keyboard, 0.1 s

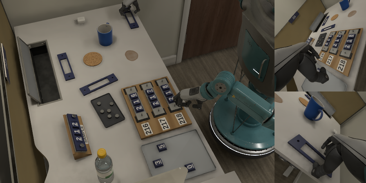R -42 1204 1509, 0 100 0, -94 0 -33, 35, tips 15 12 111, 15 82 112, 6 44 74. L 204 1069 756, 0 100 0, 98 0 -18, 22, tips 16 -21 107, 16 -73 108, 7 -44 74. Base. Camera 1228, 0 79 62, 100 0 0

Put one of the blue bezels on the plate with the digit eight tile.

R> f3 s2 e1
